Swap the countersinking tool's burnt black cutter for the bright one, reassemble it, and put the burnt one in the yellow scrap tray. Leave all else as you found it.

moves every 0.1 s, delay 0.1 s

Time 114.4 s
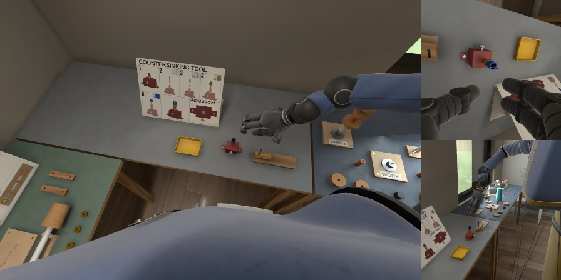C563 R537677355455587519413453513030t500473677i515526678m485526678e674565312

R475499502490506486500
R479498502490506485500
R482498501491506484500
R486498500491507483500e440487561
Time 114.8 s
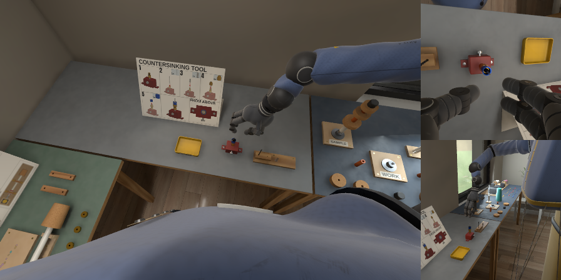C563 R529677356475596510407473526030t500473677i515526678m485526678e653564340

R489499499491507482500e437485557
R492502499493506483500e440486548
R493507498495504487500e452489535
R497511497496503491500e467493522
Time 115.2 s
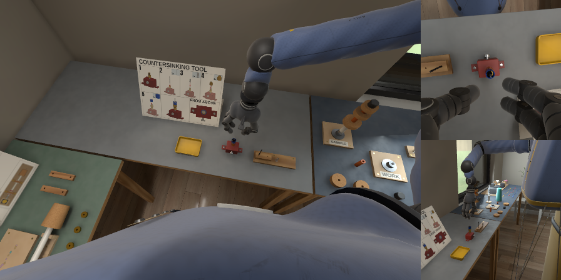C563 R526679356496600502407496536030t500473677i515526678m485526678e630558360

R500513496e485498510
R501510498e495499503
R501505498e500499500
R499500499
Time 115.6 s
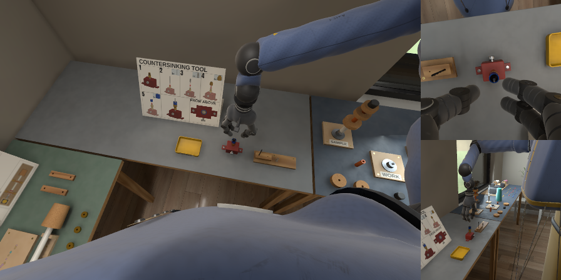C563 R527683356500600500407500537030t500473677i515526678m485526678e625557363

hold
hold
hold
hold
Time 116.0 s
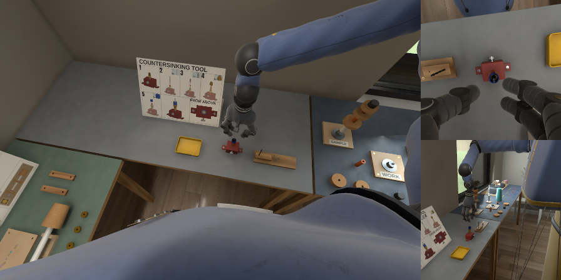C563 R526683356500600500407500537030t500473677i515526678m485526678e625557363

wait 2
R498498498
hold
R498498498
hold
